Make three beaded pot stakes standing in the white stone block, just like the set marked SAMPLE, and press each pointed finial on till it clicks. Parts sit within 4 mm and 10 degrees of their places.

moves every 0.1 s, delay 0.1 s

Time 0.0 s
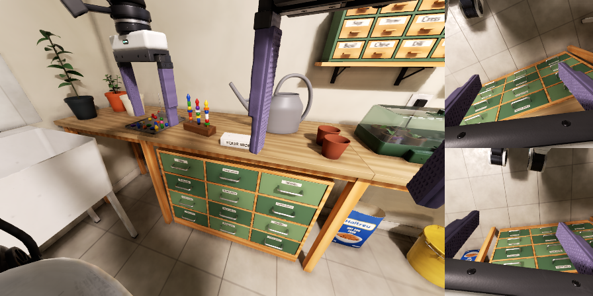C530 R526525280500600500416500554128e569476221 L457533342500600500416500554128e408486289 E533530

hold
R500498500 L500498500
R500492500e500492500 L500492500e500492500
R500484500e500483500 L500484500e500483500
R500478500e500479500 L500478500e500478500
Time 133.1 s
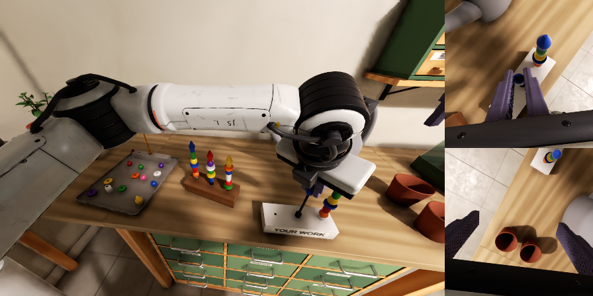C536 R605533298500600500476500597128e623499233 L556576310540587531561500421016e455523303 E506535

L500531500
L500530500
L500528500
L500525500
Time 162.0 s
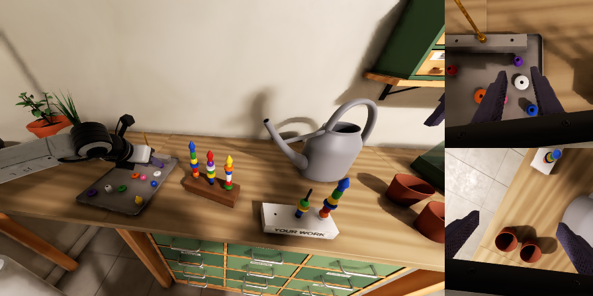C536 R605533298500600500476500597128e623499233 L434597358505579561600500492039e374546269 E506535

L501507504
L502516507
L502523505
L500524502
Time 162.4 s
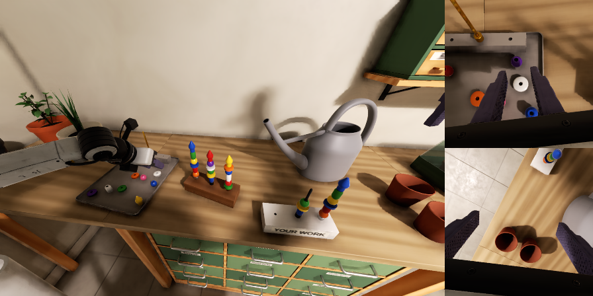C536 R605533298500600500476500597128e623499233 L435601360505579561600500492039e375547270 E506535

L500519501
L500513500
hold
L500502500
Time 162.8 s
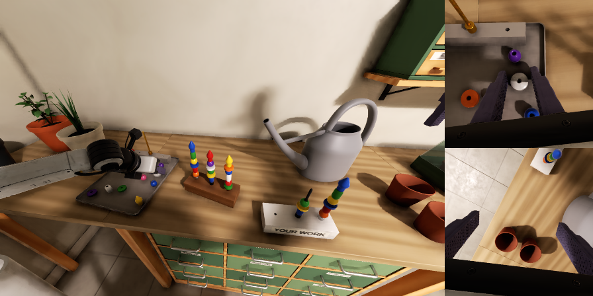C536 R605533298500600500476500597128e623499233 L435609360505579561600500492039e375550270 E506535

L500500500
L500500500500500500461
hold
hold
hold
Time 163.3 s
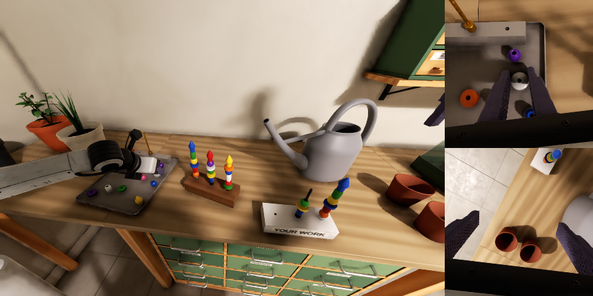C536 R605533298500600500476500597128e623499233 L435609360505579561600500492028e375550270 E506535

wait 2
L500495500
L500486500
L500476498
L500467496
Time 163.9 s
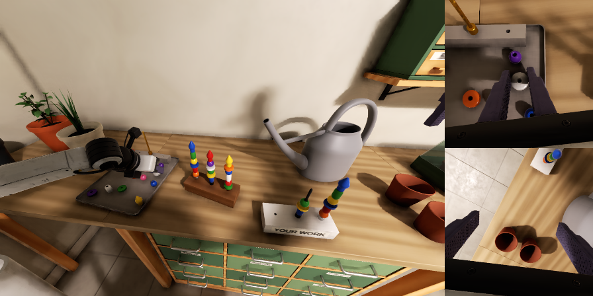C536 R605533298500600500476500597128e623499233 L435606360505579561600500492027e375549270 E506535

L500467496
L500475496
L500485497
L499493499
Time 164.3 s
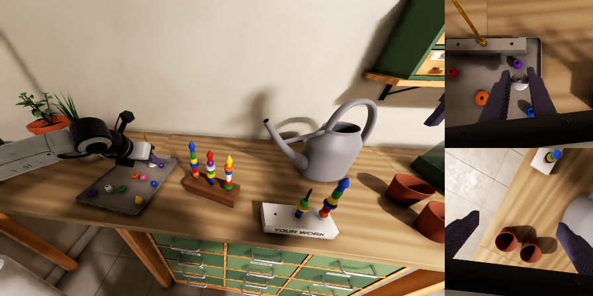C536 R605533298500600500476500597128e623499233 L435593359505579561600500492027e374546269 E506535

hold
hold
hold
L500495494
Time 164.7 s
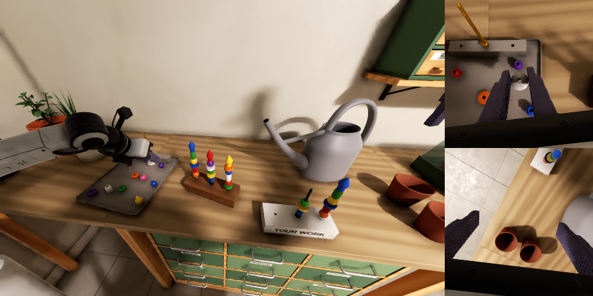C536 R605533298500600500476500597128e623499233 L434591358505579561600500492027e374545269 E506535

L500488486500501500500
L502479477500502500500
L507472471500504500500
Re500500499 L516465469500506500500e496487493
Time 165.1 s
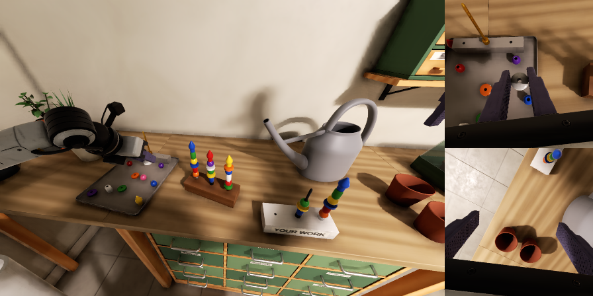C536 R605533298500600500476500597128e623499233 L435585351506579562600500490027e372544266 E506535

L526461470499508500500
L535460475499509500500
L543462480499511500500
L548466483500511500500
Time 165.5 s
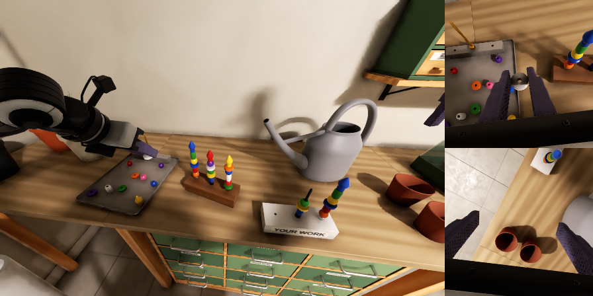C536 R605533298500600500476500597128e623499233 L448568339514579560598500478027e373538267 E506535

L551470483500511500500
L553476482500510500500e529478531
L555482481500510500500e533478530
L557489481500510500500
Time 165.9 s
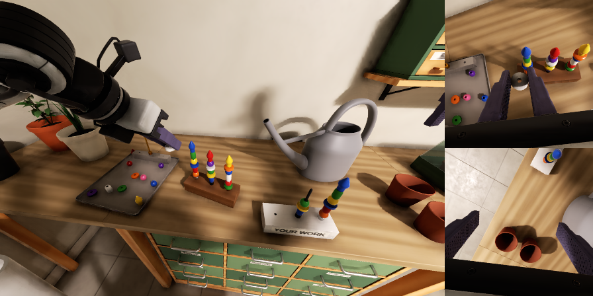C536 R605533298500600500476500597128e623499233 L470555331522579557593501463027e384530281 E506535

L558495481500509499500
L557498481500509499500
L557501480500509499500
L557504480500509499500
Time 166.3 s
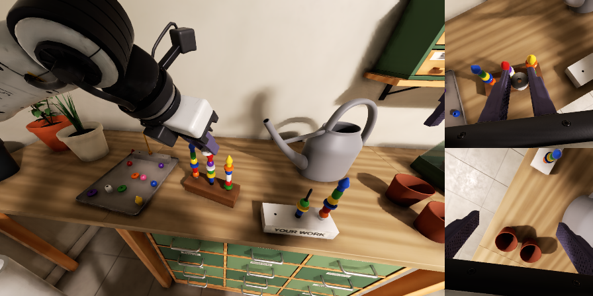C536 R605533298500600500476500597128e623499233 L496553322530579553587501450027e402524294 E506535

L557507480500509500500e547491516
L557510480500509500500e547494513
L556512480500509499500e547499510
L555515481500509499500e546502507
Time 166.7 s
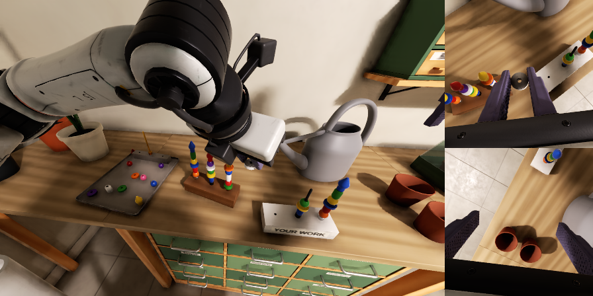C536 R605533298500600500476500597128e623499233 L521557313536579549579501439027e424520301 E506535

L553517482500508499500e544504505
L547518484500507499500e540505502
L538516486500507499500
L527512490500505499500
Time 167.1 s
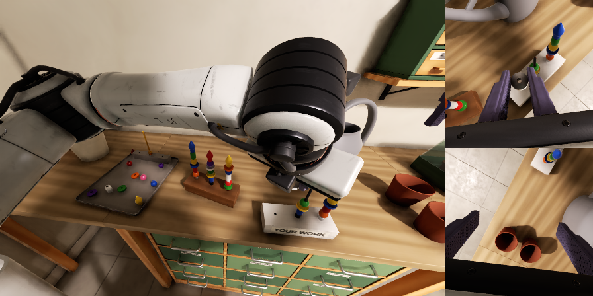C536 R605533298500600500476500597128e623499233 L543565306542579544572501431027e444521303 E506535

L517508495500503499500
L508504498
hold
hold
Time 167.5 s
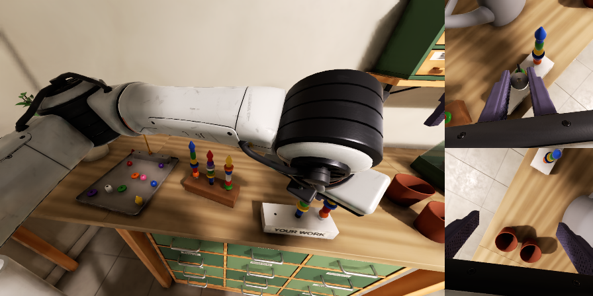C536 R605533298500600500476500597128e623499233 L550567304544579543569500428027e451523303 E506535

hold
hold
L507501506
L513501513
L515501515
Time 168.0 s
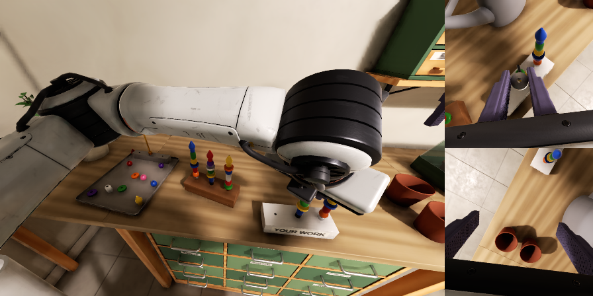C536 R605533298500600500476500597128e623499233 L551568305544579543569500428027e451523303 E506535

L513501513
L507503507
L502505502
L500507500
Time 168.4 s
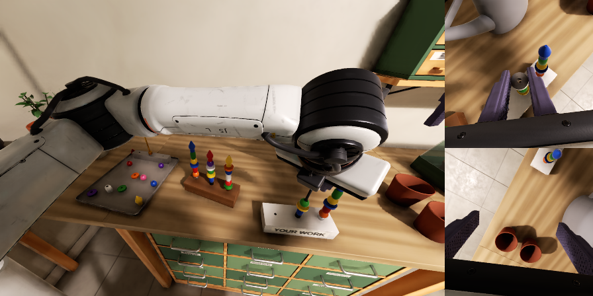C536 R605533298500600500476500597128e623499233 L556568310544579542569500428027e455524303 E506535

L500508501
L500511501
L500514500
L500518499
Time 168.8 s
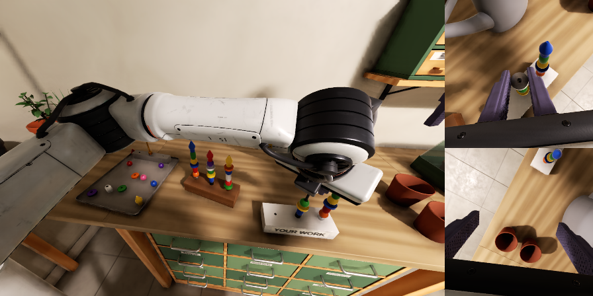C536 R605533298500600500476500597128e623499233 L556572310544579543569500428027e455526303 E506535

L501520499
L501516500
L500510500500500500514
L500504500
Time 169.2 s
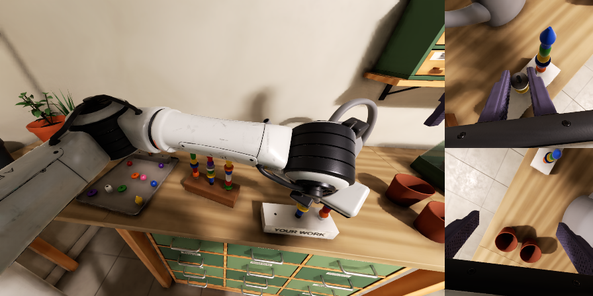C536 R605533298500600500476500597128e623499233 L556580310544579543569500428027e455530304 E506535

hold
hold
hold
hold
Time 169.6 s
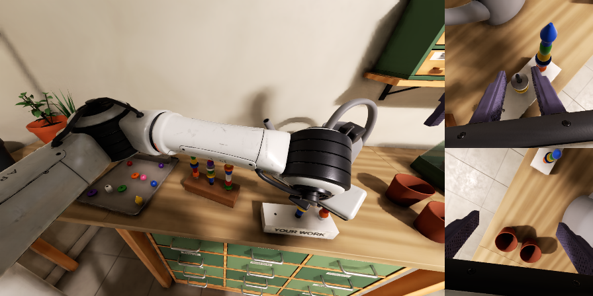C536 R605533298500600500476500597128e623499233 L556581310544579543569500428041e455531304 E506535

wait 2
L495495496
L490488491
L484481485
L479477483
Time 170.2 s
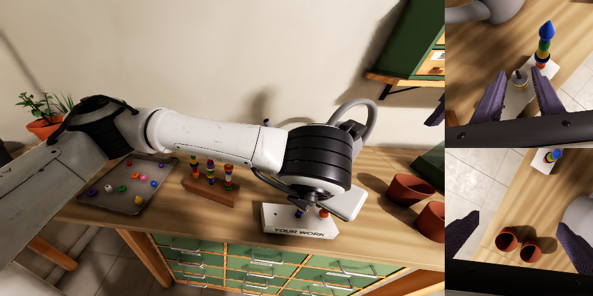C536 R605533298500600500476500597128e623499233 L554579308545579543569500428041e453529304 E506535

L471473488500498500500
L463472497500496501500
L455473510500494501500
L451474520499493500491
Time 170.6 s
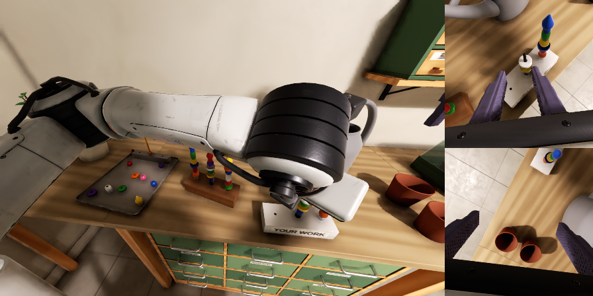C536 R605533298500600500476500597128e623499233 L542567303543578544571500430041e444523304 E506535

L448477524499492500500
L447480525500492501500
L446485525500492501500e452499488
L445489526500491501500e452501485
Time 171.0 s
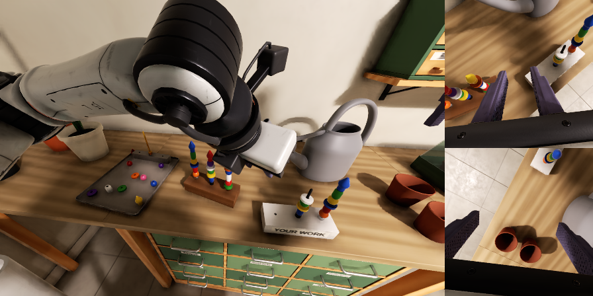C536 R605533298500600500476500597128e623499233 L519557313539578548579500438032e424521302 E506535

L444494526500491501500
L444497526500491501500
L444500526500491500500
L445501526500492500500
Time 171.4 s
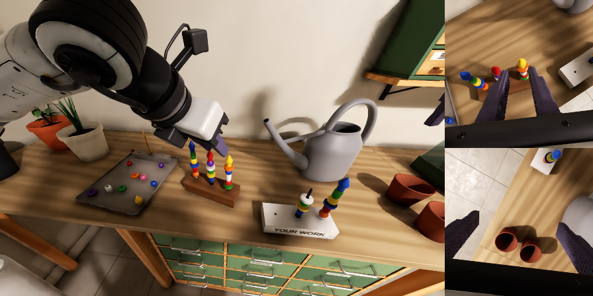C536 R605533298500600500476500597128e623499233 L495553324532579553586500449032e402524294 E506535

L445504526500492501500
L445509525500491501500
L446515524500490500500e471513472
L448521524500489500500e474512472
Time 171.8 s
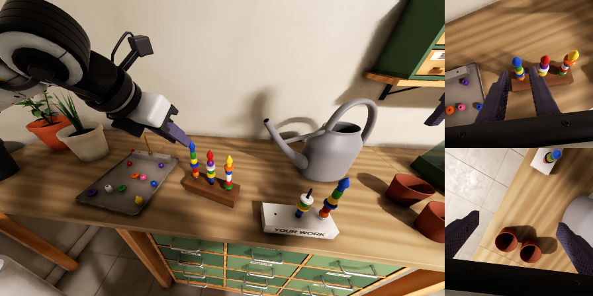C536 R605533298500600500476500597128e623499233 L470556335525579556592500460032e386531283 E506535

L451527523500489501500
L454532522500489501500
L458537524500489500500
L464540527500490500500
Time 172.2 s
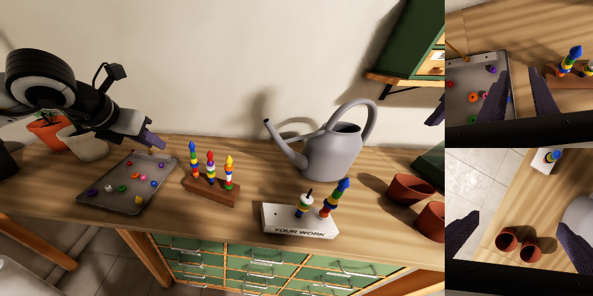C536 R605533298500600500476500597128e623499233 L448567345515579559597500475032e375537271 E506535

L472542531501491500500
L481542534501493500500
L489538533500495501500
L496531529500496501500
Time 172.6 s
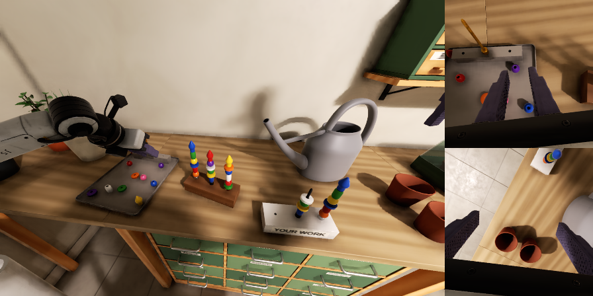C536 R605533298500600500476500597128e623499233 L435585359507579561599500489032e374544269 E506535

L501522522
L502513514501499500500
L502506507
hold
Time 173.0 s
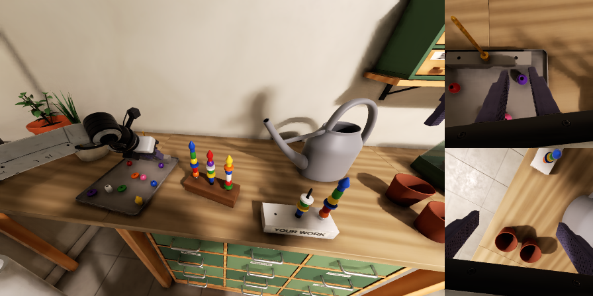C536 R605533298500600500476500597128e623499233 L434596369504579561600500492032e378547274 E506535

hold
hold
L501507504e502498503
L502515508
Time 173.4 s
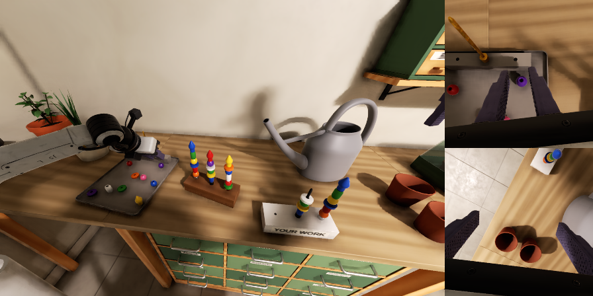C536 R605533298500600500476500597128e623499233 L434597369504579561600500492032e378548275 E506535

L502522506
L502525502
L500520500
L500513500
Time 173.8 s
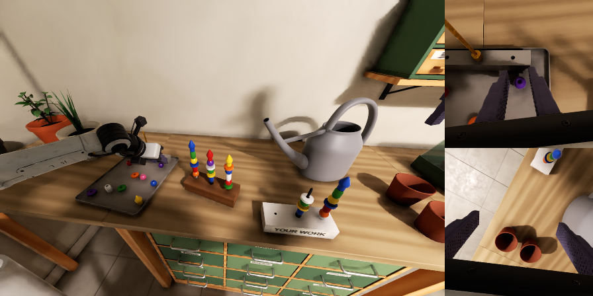C536 R605533298500600500476500597128e623499233 L435605372504579561600500493032e380549277 E506535

L500506500
hold
hold
L500499500500500500468
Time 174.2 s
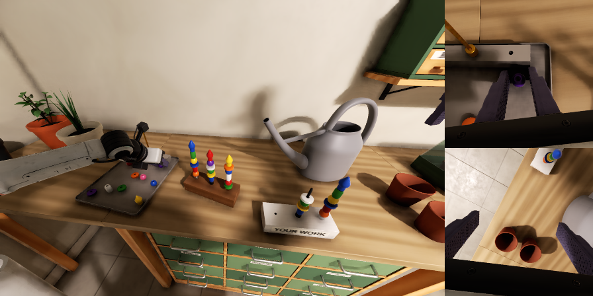C536 R605533298500600500476500597128e623499233 L435608372504579561600500492032e380551276 E506535

hold
hold
hold
L500499500
L500491500
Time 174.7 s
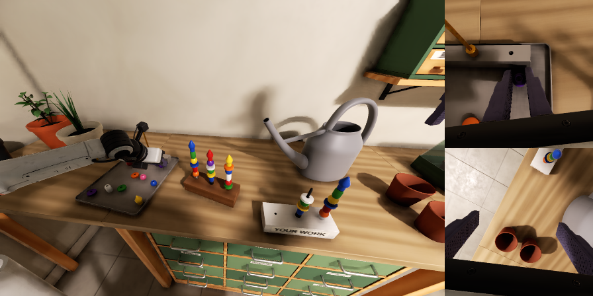C536 R605533298500600500476500597128e623499233 L435608372504579561600500492021e380550276 E506535

L500481499
L500471497
L499466496
L500470496
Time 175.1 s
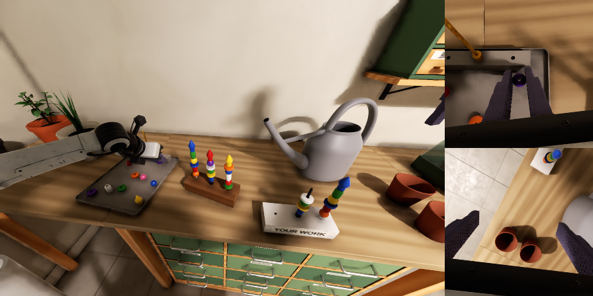C536 R605533298500600500476500597128e623499233 L435600371504579562600500492021e379548276 E506535

L500479496
L499489498
hold
hold
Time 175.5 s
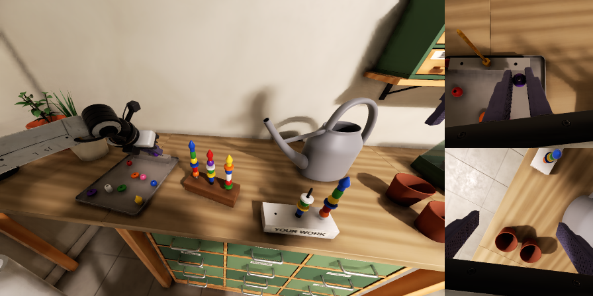C536 R605533298500600500476500597128e623499233 L435591369504579561600500492021e379545276 E506535

hold
L500493497
L500484493500501500500
L500472487500502500500
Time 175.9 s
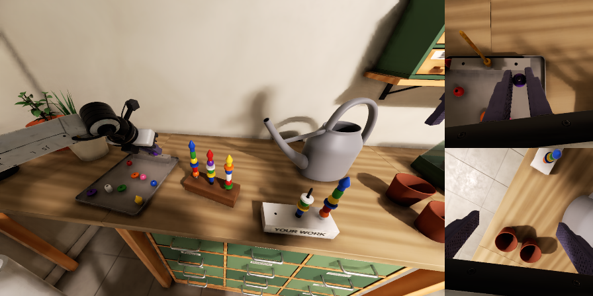C536 R605533298500600500476500597128e623499233 L435589368504579561600500492021e378545275 E506535

L500463483500502500500e494487492
L501455478500503500500e495483491
L505452475499504500500e496484494
L516455473499506500500e500485499
